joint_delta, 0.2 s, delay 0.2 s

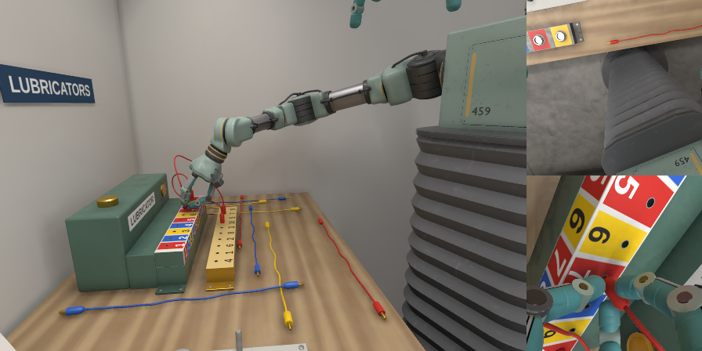R joints 64 61 -74 79 72 -64 65, 627 -517 114, 53 -20 -82, 77 -29 57, 12, tips 0 -17 147, 12 2 145, -12 2 145. L joints 130 9 -85 85 -97 129 -53, 382 -23 518, 0 0 -100, 0 -100 0, 142, tips 0 82 147, 71 -41 147, -71 -41 147. Torso joints 477. Base. Camera 761 344 384, -39 -89 -23, -91 41 -3

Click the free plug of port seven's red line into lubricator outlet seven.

R578412499299730322364506t500497500i502501500m498501500 L500501500501500500500500 B500500500
